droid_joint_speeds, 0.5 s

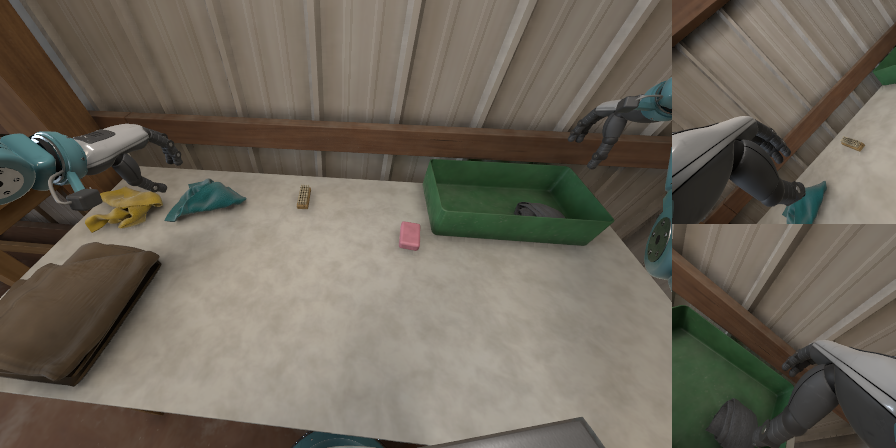R joints 66 46 4 51 29 -79 -12, 576 -639 249, 4 -1 -100, 94 -35 4, 86, tips 15 -4 124, 21 97 125, 4 98 125. L joints 62 62 -47 114 56 -49 27, 571 240 282, 38 -17 -91, -83 37 -42, 41, tips 15 -19 125, 21 -74 125, 4 -74 125. Torso joints 317. Base. Head -8 48. Camera 143 -13 571, 66 -9 -74, -14 -99 0

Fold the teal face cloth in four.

[0.02, 0.00, 0.00, -0.04, 0.00, 0.02, -0.02, 0.10, 0.000, 0.000, 0.000, 0.000, 0.000, 0.000, 0.000, 0.000, 0.000, 0.01, -0.01, 0.00, 0.00, -0.01, -0.01, 0.01, 0.58, 0.000, 0.000, 0.000, 0.000, 0.000, 0.000, 0.000, 0.000, 0.000, 0.000, 0.026, 0.197, -0.284, 0.00, 0.00]
